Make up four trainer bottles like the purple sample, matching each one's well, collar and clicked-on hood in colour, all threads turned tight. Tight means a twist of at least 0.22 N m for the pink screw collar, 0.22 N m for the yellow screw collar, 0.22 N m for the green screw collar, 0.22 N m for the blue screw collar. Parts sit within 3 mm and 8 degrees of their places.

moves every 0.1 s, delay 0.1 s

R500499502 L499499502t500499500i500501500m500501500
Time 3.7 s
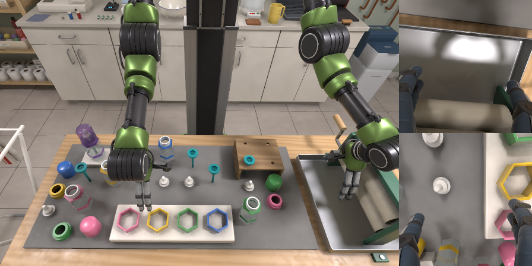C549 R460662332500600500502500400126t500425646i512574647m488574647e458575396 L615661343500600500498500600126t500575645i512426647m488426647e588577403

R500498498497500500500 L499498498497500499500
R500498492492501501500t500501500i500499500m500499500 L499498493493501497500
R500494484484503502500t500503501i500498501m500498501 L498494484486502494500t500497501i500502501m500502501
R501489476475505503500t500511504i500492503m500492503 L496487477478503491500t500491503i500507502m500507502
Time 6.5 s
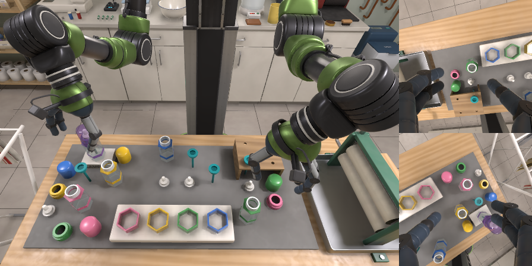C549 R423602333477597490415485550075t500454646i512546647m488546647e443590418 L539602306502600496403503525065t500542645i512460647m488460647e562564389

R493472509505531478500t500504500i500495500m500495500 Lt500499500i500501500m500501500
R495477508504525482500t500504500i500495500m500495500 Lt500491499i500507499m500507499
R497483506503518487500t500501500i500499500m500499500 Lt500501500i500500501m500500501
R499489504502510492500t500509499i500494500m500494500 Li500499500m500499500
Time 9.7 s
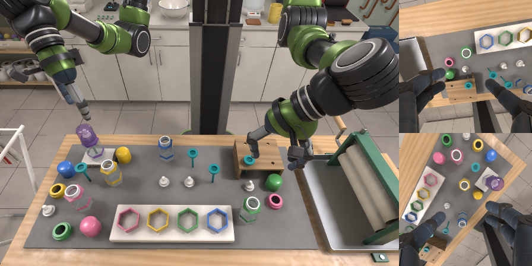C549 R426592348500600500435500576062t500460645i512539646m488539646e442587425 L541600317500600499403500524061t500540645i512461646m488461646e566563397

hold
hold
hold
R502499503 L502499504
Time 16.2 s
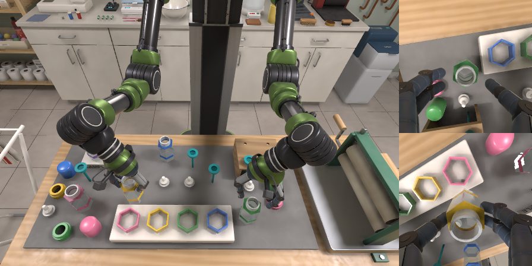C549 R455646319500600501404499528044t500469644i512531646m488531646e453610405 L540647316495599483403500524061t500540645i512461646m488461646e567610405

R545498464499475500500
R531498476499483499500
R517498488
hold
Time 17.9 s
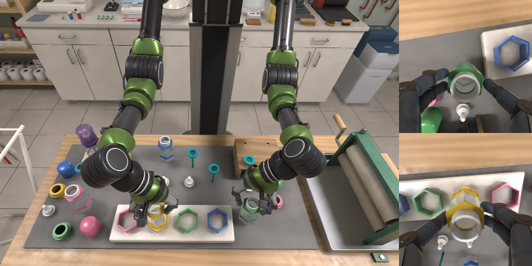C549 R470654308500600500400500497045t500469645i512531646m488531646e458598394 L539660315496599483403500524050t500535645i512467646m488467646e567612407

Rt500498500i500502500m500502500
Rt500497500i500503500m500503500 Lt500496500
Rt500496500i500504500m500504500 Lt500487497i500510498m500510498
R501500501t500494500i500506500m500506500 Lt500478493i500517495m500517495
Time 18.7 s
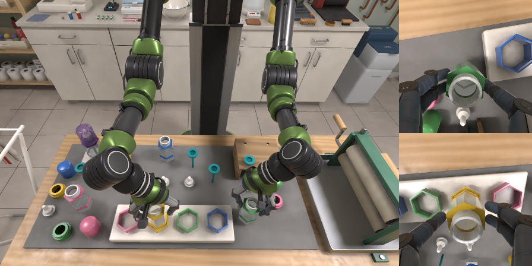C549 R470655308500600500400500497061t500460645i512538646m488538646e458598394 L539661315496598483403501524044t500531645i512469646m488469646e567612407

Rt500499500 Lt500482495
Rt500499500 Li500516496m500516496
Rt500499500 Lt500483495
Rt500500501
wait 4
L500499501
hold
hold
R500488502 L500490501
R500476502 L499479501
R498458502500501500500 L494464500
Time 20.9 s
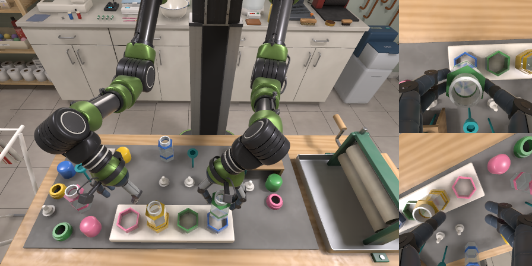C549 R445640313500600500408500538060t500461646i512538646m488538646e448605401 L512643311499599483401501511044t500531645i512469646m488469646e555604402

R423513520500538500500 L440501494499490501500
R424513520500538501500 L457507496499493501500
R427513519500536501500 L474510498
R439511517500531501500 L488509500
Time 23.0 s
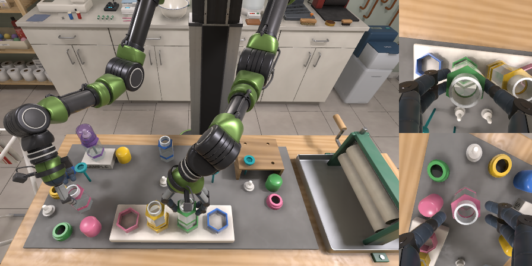C549 R405654322500600500453500588060t500461646i512538646m488538646e434614414 L492649308501598483400500497044t500531645i512469646m488469646e542594399

R501521501t500505500 L502516502t500487497i500512497m500512497
R501513502t500505500i500495500m500495500 Lt500495499i500504499m500504499
Rt500505500i500495500m500495500 L501505502t500501500i500499500m500499500
Rt500501500i500499500m500499500 Lt500502500i500498500m500498500
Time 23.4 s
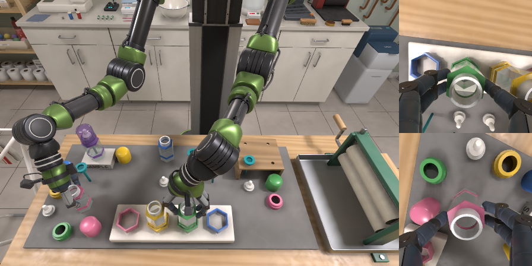C549 R405661322500600500453500588048t500467646i512532646m488532646e435615416 L492654308501598483400500497046t500532645i512468646m488468646e543595399

Rt500507498i500495499m500495499 Lt500503500i500497500m500497500
Rt500516496i500488498m500488498 Lt500504500i500496500m500496500
Rt500525492i500481496m500481496 Lt500506500i500494500m500495500
Rt500523493
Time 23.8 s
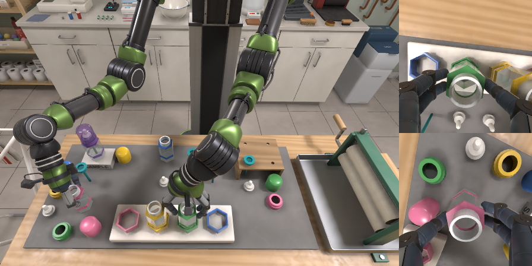C549 R405661322500600500453500588045t500469645i512531646m488531646e435615416 L492655308501598482400500497054t500536645i512464646m488465646e542595399

Lt500503501i500497500m500497500
Rt500520494
Rt500519494i500484496m500484496
Rt500518495
Ri500485497m500485497
Rt500517496
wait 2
R501489501i500486497m500486497 L501489502
R502478500t500516496 L502478503t500499500i500501500m500501500
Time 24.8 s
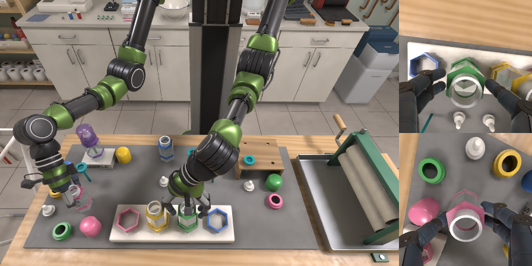C549 R405661322500600500453500588045t500469645i512531646m488531646e435615416 L492655308501598483400500497060t500539646i512462646m488462646e543595399

R508463498 L504465507501497500500t500496499i500503500m500503500
R516456496 L509460514502493500500t500497500
R533462490500499500500 L517469529504485500500t500496500i500505500m500505500
R550473483500498500500 L526484544506477501500t500494500i500505500m500505500
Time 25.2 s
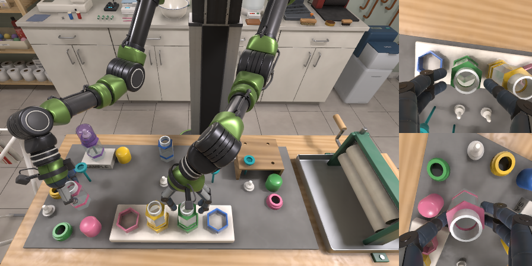C549 R407652322500600500453500588045t500469645i512531646m488531646e435614414 L492646310501599483400500494056t500537645i512464646m488464646e543597400

R564486478 L533499556507471502500t500497500i500503500m500503500
R571493475500498500500 L537508562508467502500t500494499i500505500m500505500
R573497474500498500500 L539512565508465503500t500486497i500511498m500511498
R571498475 L537513564508466503500t500497500i500502500m500502500
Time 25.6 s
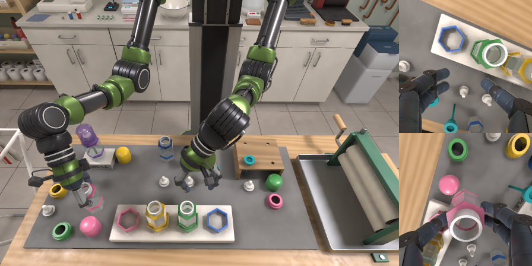C549 R424646315500600500452500587045t500469645i512531646m488531646e442613410 L501643325503599490405499468047t500532645i512468646m488468646e548613413

R560498479500498500500 L531512555507471503500t500504501i500498500m500498500
R547499485 L524509542505478503500i500495501m500495501
R529499491 L515506526504486502500
L508503514
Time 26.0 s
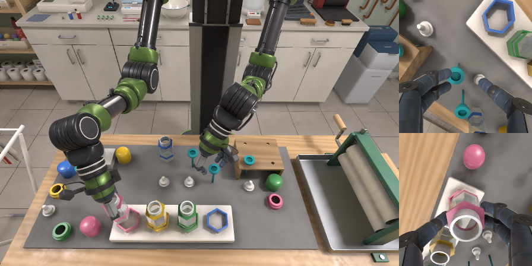C549 R445646308499600501450499586045t500469645i512531646m488531646e451610406 L512647344500600498422499437044t500531645i512470646m488470646e555627430

hold
hold
hold
hold
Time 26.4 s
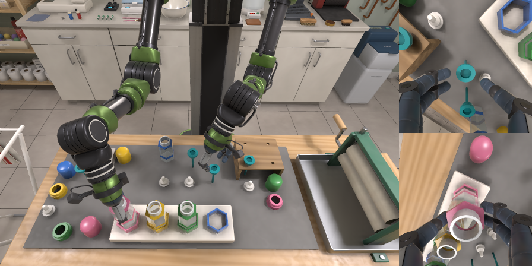C549 R447646307500600500450499586045t500469645i512531646m488531646e452610405 L513648346500600500425500434046t500532645i512469646m488469646e556627431

R502503503 L501506501
R501509503499500500500 L501513501
R501515503 L501518501
R501518502 L501519501t500496500i500504500m500504500
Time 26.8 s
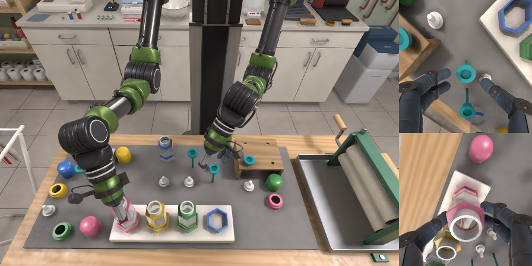C549 R448648307500600500449500586045t500469645i512531646m488531646e452611406 L513650346500600500425500434046t500532645i512469646m488469646e556628432

R501517502 L501517501t500495500i500505500m500505500
R501515501t500512498i500489498m500489498 L501514501t500495500
R501510501t500504499i500496499m500496499 Lt500495500i500505500m500505500
Rt500499500i500501500m500501500 Lt500495500i500505500m500505500
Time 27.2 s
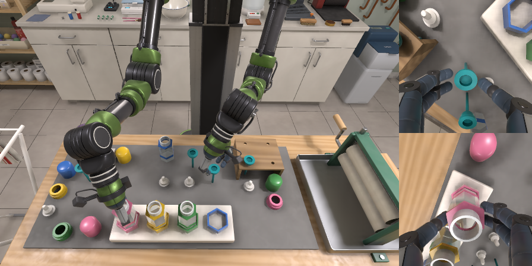C549 R448653307500600500450500586045t500469645i512531646m488531646e452612407 L513656346500600500425500434036t500527645i512474646m488474646e557628433

Rt500498500i500502500m500502500 L501501501499500500500t500497500i500502500m500502500
Rt500497500i500503500m500503500 Lt500488496i500508498m500509498
Rt500496500i500504500m500504500 Lt500480492i500514495m500515495
Rt500494500i500506500m500506500 Li500514495
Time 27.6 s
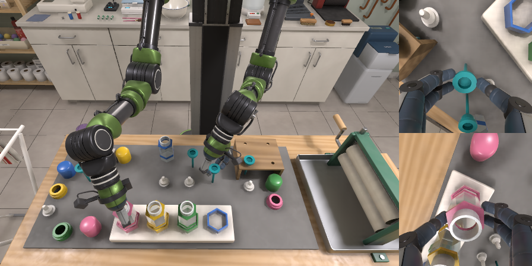C549 R448654307500600500450500586051t500466645i512533646m488533646e452612408 L513656346500600500425500434030t500523645i512477646m488476647e557629434

L500499501t500483494i500514496m500516495
Ri500503500m500503500 Lt500485495
hold
Lt500486495i500513496m500515495
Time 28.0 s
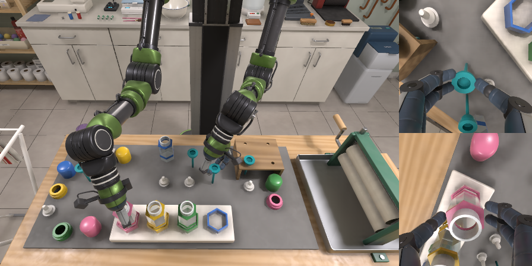C549 R448654307500600500450500586060t500461645i512538646m488538646e452613408 L513657346500600500425500434028t500522644i512477646m488476646e557629434

Lt500486496m500515496
Lm500514496
Li500512497
hold
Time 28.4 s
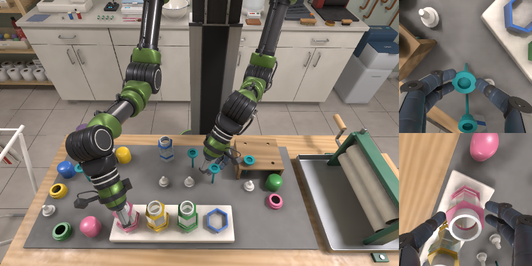C549 R448654307500600500450500586061t500461645i512538646m488538646e452613408 L513656346500600500425500434028t500523645i512478646m488476646e557629434

Lt500486496i500511497m500513496
Lt500487496
R501497501 L501498501t500488496i500510497m500512496
R501489502 L501489501
R501478502 L501477501m500511497
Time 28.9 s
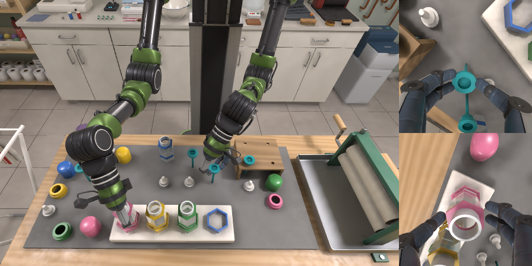C549 R448654307500600500450500586061t500461645i512538646m488538646e452613408 L513656346500600500425500434029t500523645i512478646m488477646e557629434

R503465508 L500458499i500509497
R506459516 L498444495500501500500
R512466533 L491441484500505500500
R517481549501499500500 L483444471500508500500
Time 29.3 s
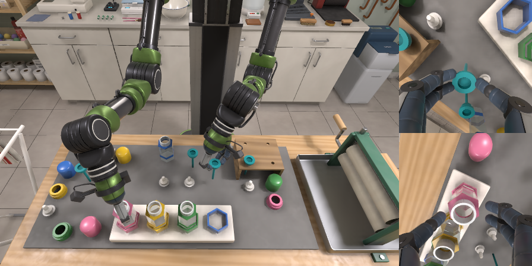C549 R449644310500600499449501586061t500461645i512538646m488538646e453614409 L512644344500600499425500434029t500523645i512478646m488476646e554625427

R522494562 L475452457500512500500
R525502570501498500500 L470458446500514500500
R526506574 L467462441500516500500
R527508575501498500500 L466464439500516500500
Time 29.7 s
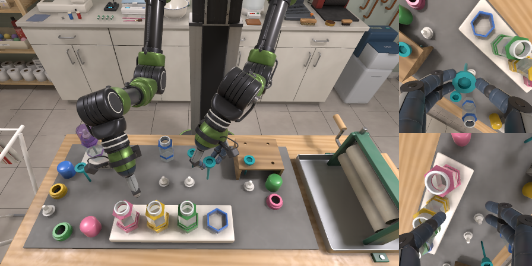C549 R455642329500600499448501586061t500461645i512538646m488538646e456625424 L504629331501600500417500444029t500523645i512478646m488476646e547610410

R527509576501498499500 L468470443500515501500
R527509576501498499500 L471477449499514501500
R527509576501498500500 L480490463499510501500
R526508573501498500500 L488500478
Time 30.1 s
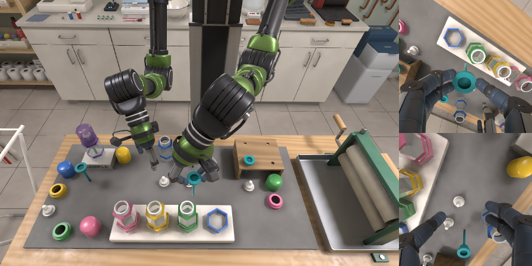C549 R463644352500600499447501585061t500461645i512538646m488538646e460634444 L494620312501600501409501459029t500523645i512478646m488476646e541587395

R522506561 L495505490499503501500
R517505547
R511503529
hold
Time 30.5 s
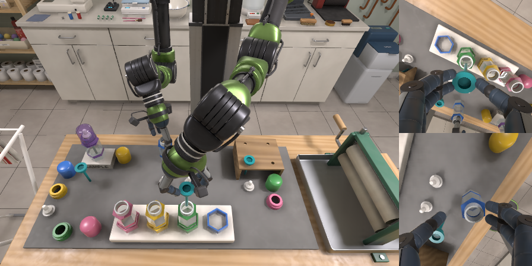C549 R468646369500600499446501584061t500461645i512538646m488538646e462637457 L492621308500600500407500462029t500523645i512478646m488476646e541583393

hold
hold
R501499502
R501499502
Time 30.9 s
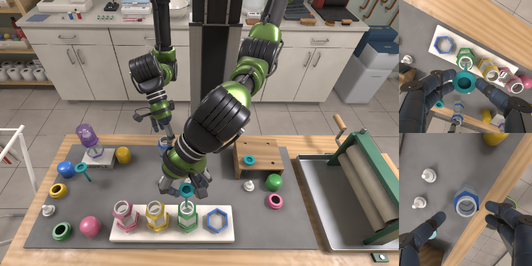C549 R470647372500600500445500584061t500461645i512538646m488538646e462638460 L492621308500600500407500463029t500523645i512478646m488476646e541583393

R501501502 L501501502
R500511501500499500500 L502512500
R500522501 L503525498
R500530501 L502537498
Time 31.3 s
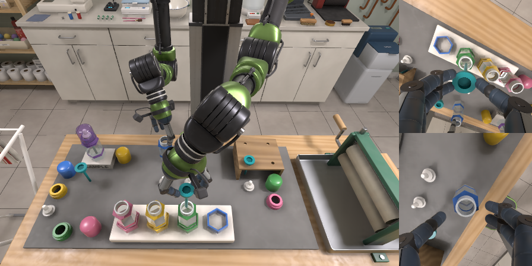C549 R470649373500600500445500584061t500461645i512538646m488538646e462638462 L492623308500600500407500463029t500523645i512478646m488476646e541584393

R500532501t500504500i500496500m500496500 L501543500
R500528501t500505500i500495500m500495500 L501542502
R500522501 L500538503499500500500
R501513501t500505500i500495500m500495500 L500530502
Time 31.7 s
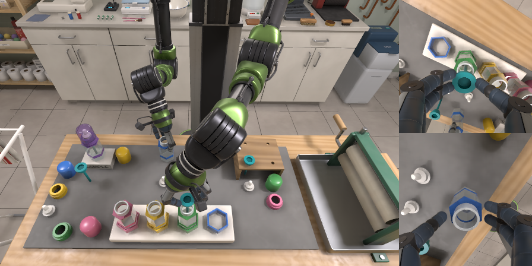C549 R469658372500600500445500583054t500464645i512535646m488535646e462638466 L492636307500600500407500463029t500523645i512478646m488476646e541586394

Rt500505500i500495500m500495500 L501523502
R501502501i500495500m500495500 L501515501
Rt500506499i500496499m500496499 L501510502t500491497i500507498m500509497
Rt500515496i500489497m500489497 L501504501t500497499i500502499m500503499
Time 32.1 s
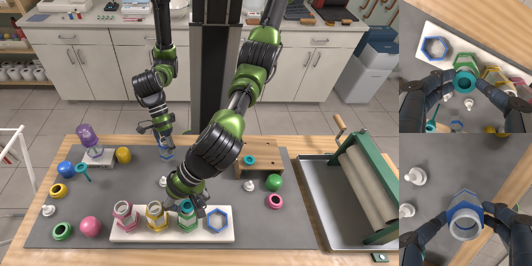C549 R469661373500600500445500583047t500468645i512532647m488532647e462638467 L492644307500600500407500463029t500523645i512478646m488476646e541586394

Rt500524492i500482495m500482495 Lt500501500i500499500m500499500
Lt500502500i500498500m500498500
Ri500482496m500481496 Lt500503500i500497500m500497500
Rm500482496 Lt500504500i500496500m500496500
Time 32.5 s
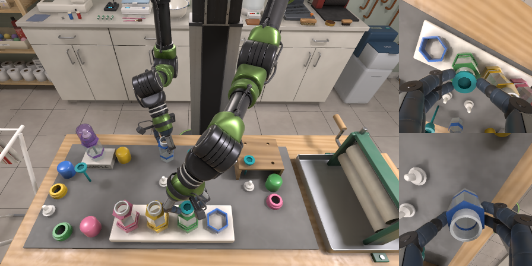C549 R469661373500600500445500583044t500470644i512531646m488531646e462638467 L492645307500600500407500463033t500525645i512476646m488475646e541586394

Rt500521494 Lt500506500i500494500m500495500
hold
Rt500520494
Ri500483496m500483496
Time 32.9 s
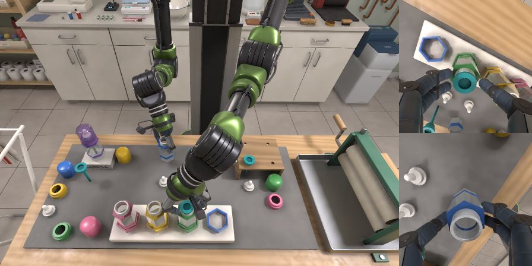C549 R469661373500600500445500583044t500470644i512531646m488531646e462638467 L492645307500600500407500463044t500531645i512470646m488470646e541586394

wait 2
R501487501 L502489503
R502475500500499500500 L505479505500499500500
R506461493500496500500 L515474514500496500500
R513456483500492500500 L529477526500492500500
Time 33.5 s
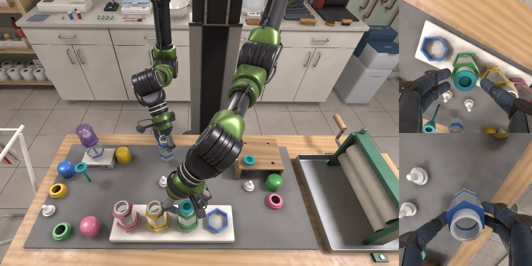C549 R469656372500600500444500583044t500470644i512531646m488531646e462638464 L493641308500600499407500462045t500532645i512470646m488469646e542589396

R525464466500485500500 L544489540500488500500
R537477450500478500500 L555501550500485500500
R545488438500473500500 L562510557501483500500
R549494433500470500500 L564514560501482500500
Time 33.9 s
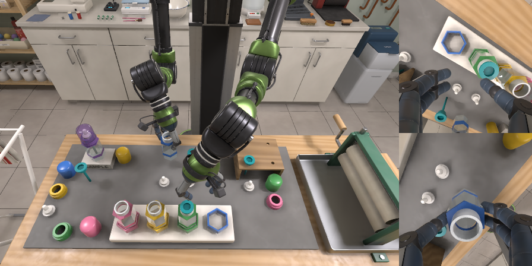C549 R477647361500600500431500572044t500470644i512531646m488531646e464635445 L505638319500600499413499451045t500532645i512470646m488469646e550610409

R550496431500469500500 L565515560501482500500
R550498430499469500500 L565515561501482499500
R550498430499469499500 L565515560501482499500
R550498430499469499500 L562514558501482499500
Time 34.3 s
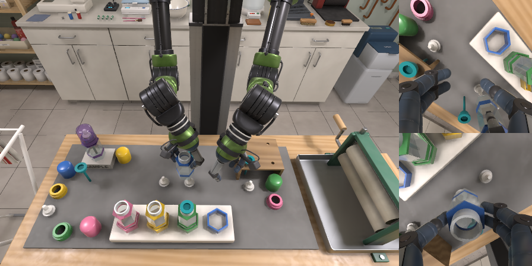C549 R493646339499600501411499546044t500470644i512531646m488531646e469624422 L525643338500600499424499435045t500532645i512470646m488469646e561626428

R549498432499469499500 L552512549501485500500
R547498435499471499500 L540509538501488500500
R540499444499475499500 L526506525
R532499455499480499500 L514503514501496499500
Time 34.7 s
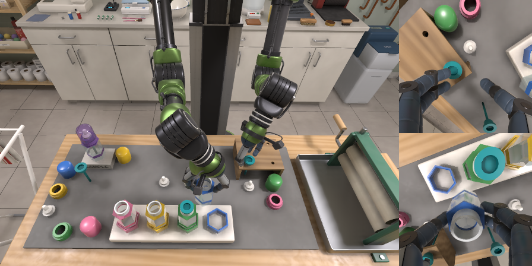C549 R509646318499600501401499514044t500470644i512531646m488531646e476604401 L541647352499600499436499424045t500532645i512470646m488469646e567633442

R520499472499486499500
hold
R503499496
L499499502
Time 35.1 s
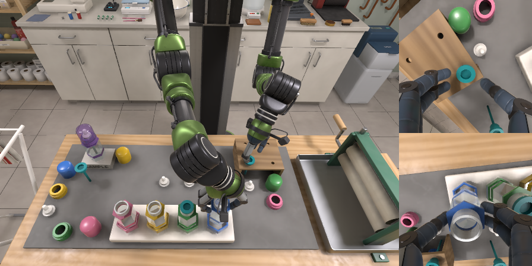C549 R515646308500600501400500500044t500470644i512531646m488531646e479593393 L544647354500600500437500422045t500532645i512470646m488469646e568634443

hold
R500499501499500500500
hold
hold
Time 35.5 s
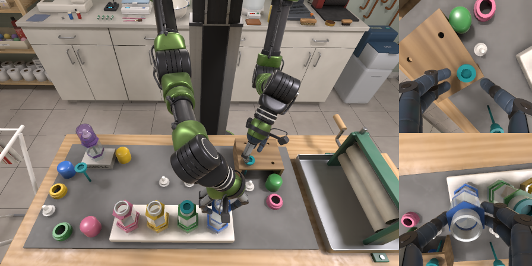C549 R516646308500600500400500499044t500470644i512531646m488531646e480593393 L543647355500600500437500422045t500532645i512470646m488469646e568634443

hold
hold
R499499502
R498499502 L499500501
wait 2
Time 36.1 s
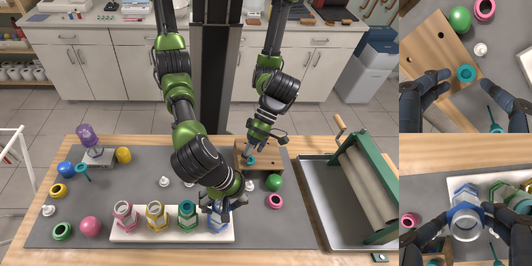C549 R515646308500600500400500499044t500470644i512531646m488531646e479593393 L543647355500600500437500422045t500532645i512470646m488469646e568634443

hold
R499504502 L499506500
R498510503 L499513500
R498516503500501500500 L499519500
R498518502 L499520500t500497500i500504500m500504500
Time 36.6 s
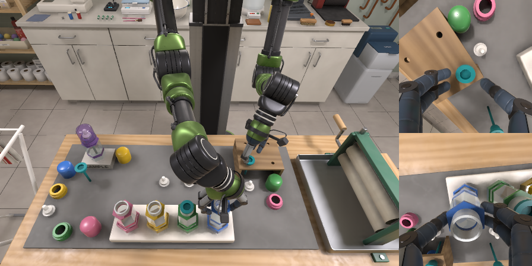C549 R515648308500600500400500499044t500470644i512531646m488531646e479594393 L543650354500600500437500422045t500532645i512470646m488469646e568634444

R499518501 L499517501t500496500m500505500
R499516502t500515496i500487497m500487497 L499513501i500504500
R500510502t500505499i500496499m500495499 Lt500496500i500504500m500505500
R500505502t500499500i500501500m500501500 Lt500496500i500504500m500505500
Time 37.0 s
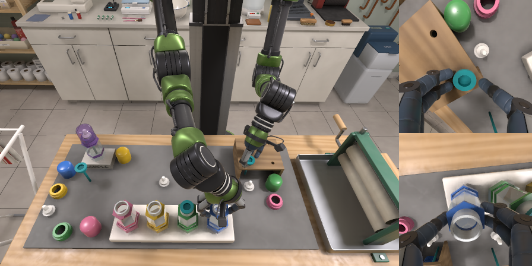C549 R515653308500600500400500500045t500470644i512531646m488531646e479594393 L543655354500600500437500422037t500528645i512473646m488474646e568635446

Rt500498500i500502500m500502500 L500501501i500504500
Rt500497500i500503500m500503500 Lt500500501i500500501m500501500
Rt500496500i500504500m500504500 Lt500492498i500506499m500506498
Rt500494500i500505500m500505500 Lt500483494i500513496m500513496
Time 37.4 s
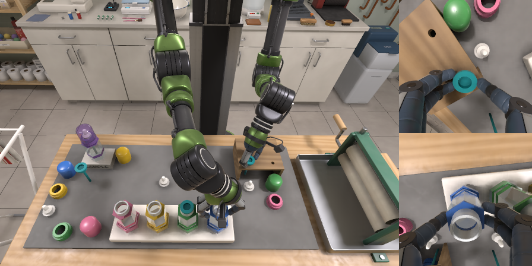C549 R515654308500600500400500500050t500466644i512534646m488534646e479593393 L543656354500600500437500422032t500526645i512476647m488477646e568635446

Rt500495501 Lt500481492i500515495m500515495
Lt500485495i500512496m500513496
Li500513496m500514496
hold
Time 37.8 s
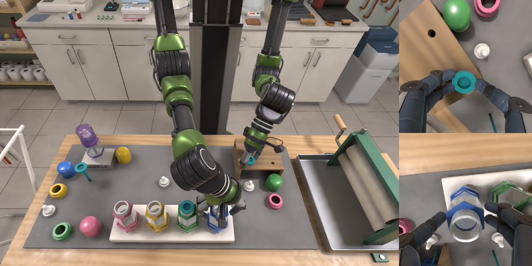C549 R515654308500600500400500500060t500461645i512538646m488538646e479594393 L543656354500600500437500422028t500522644i512477646m488478646e568635446

hold
R499489502 L500487501m500513496
R499478503t500501500i500499500m500499500 L500472501
R497465508500503500500 L500450501
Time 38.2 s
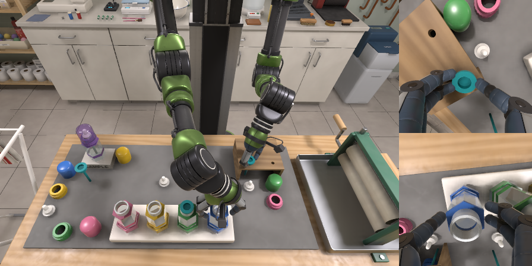C549 R515654308500600500400500500060t500461645i512538646m488538646e479594393 L543655354500600500437500422028t500523644i512477646m488478646e568635446

R494459517500507500500t500504500i500496500m500496500 L499433501
R488469533500514500500t500506499i500496500m500496500 L498423498500501500500
R482483550500522500500t500503500i500497500m500497500 L494422493500504500500
R477498564501528500500m500499500 L485436478500513500500
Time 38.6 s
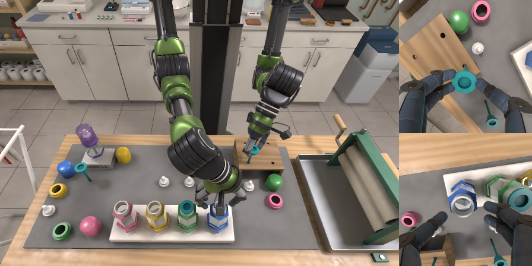C549 R513642314500600499400500509053t500465645i512535646m488535646e477605401 L543634354500600500437500422028t500523644i512478646m488478646e566630434

R474505572501532500500t500509499i500493500m500493500 L474454462500523500500t500487496i500512497m500512497
R473509576501533500500t500503500i500497500m500497500 L465472446500532500500
R473511576501534500500t500507499i500495500m500495500 L459483435500538500500
R473512576501534500500t500498501i500500501m500500501 L455488430500541500500i500511496
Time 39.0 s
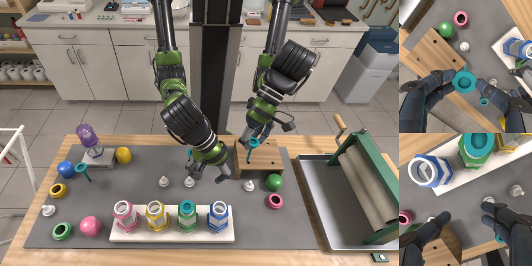C549 R504644335500600499409500541044t500470645i512531646m488531646e472625423 L535620341501600500420500440028t500523644i512478646m488478646e561618415

R475511573501533500500 L454491428500542501500t500488497i500511497
R479509561501527500500i500501500m500501500 L456495433499539501500t500489497i500510497m500511497
R484506547500521500500t500498500 L461498439499536502500
R490504530500514500500 L470505454499528502500t500489497i500509497m500510497
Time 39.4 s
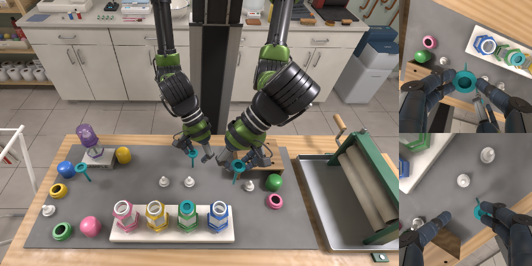C549 R496647356500600500427500569045t500469646i512531647m488531647e468634444 L521618319501600501402501480028t500523645i512478646m488478646e555596396

L479511469499519501500m500509497
L489512484499511501500t500490497
L495508493i500508498
hold
